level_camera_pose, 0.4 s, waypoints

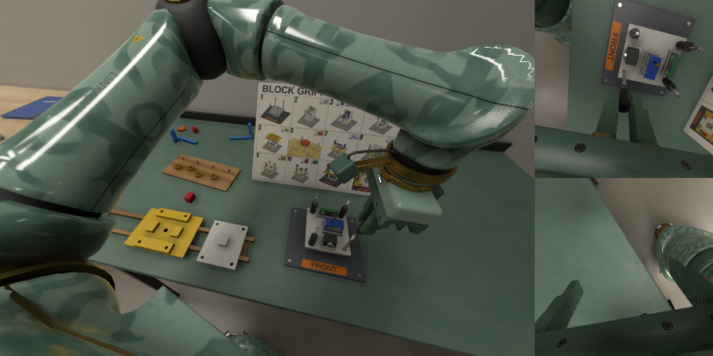R 438 247 -9, 0 100 1, -52 1 -85, 110. L 176 280 162, 0 100 0, 21 0 98, 14. Base. Head 29 46. Camera 445, 0 72 70, 100 0 0
R610562248500600501448501415110 L544570291500600500521500598014 B500500500 E500500

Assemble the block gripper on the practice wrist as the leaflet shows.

R609562248 L543578292499600496521504598000
